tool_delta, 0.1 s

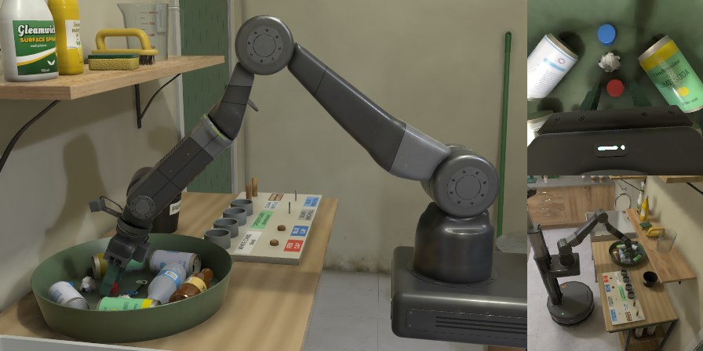R -321 516 1156, -41 91 4, 11 0 99, 53. Base. Camera 538, 0 24 97, 100 1 0

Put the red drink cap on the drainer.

R500500500500500500474 B500500500
